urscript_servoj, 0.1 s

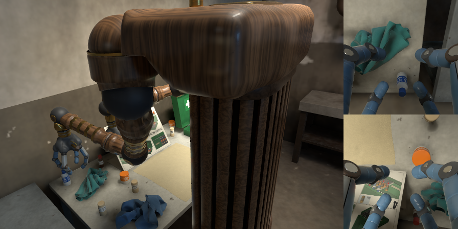R joints 37 62 -99 107 58 -102 33, 578 -119 990, -2 -21 -98, 78 61 -15, 59, tips 0 -40 179, 39 0 179, 0 39 179, -39 0 179. L joints -48 38 56 90 -33 -110 -65, 698 122 989, 0 0 -100, -62 78 0, 74, tips 0 47 178, 47 0 179, 0 -47 179, -47 0 179. Torso joints 527. Base. Camera -322 611 1678, 55 -73 -40, -81 -59 -5
servoj([0.6381, 1.0857, -1.7305, 1.8595, 1.0178, -1.7740, 0.5833]) # right
rq_move(178) # right
set_thumb([0.000, -0.040, 0.179]) # right
set_index([0.039, 0.000, 0.179]) # right
set_middle([0.000, 0.039, 0.179]) # right
set_ring([-0.039, 0.000, 0.179]) # right
servoj([-0.8370, 0.6550, 0.9744, 1.5767, -0.5684, -1.9238, -1.1410]) # left
rq_move(158) # left
set_thumb([0.000, 0.047, 0.178]) # left
set_index([0.047, 0.000, 0.179]) # left
set_middle([0.000, -0.047, 0.179]) # left
set_ring([-0.047, 0.000, 0.179]) # left
set_torso([0.527])
set_base([0.000, 0.000, 0.0000])

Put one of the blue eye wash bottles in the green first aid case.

servoj([0.6378, 1.0855, -1.7307, 1.8581, 1.0175, -1.7733, 0.5824]) # right
rq_move(177) # right
set_index([0.040, 0.000, 0.179]) # right
set_middle([0.000, 0.040, 0.179]) # right
set_ring([-0.040, 0.000, 0.179]) # right
servoj([-0.8324, 0.6585, 0.9722, 1.5684, -0.5697, -1.9199, -1.1401]) # left
rq_move(157) # left
set_index([0.048, 0.000, 0.179]) # left
set_middle([0.000, -0.048, 0.179]) # left
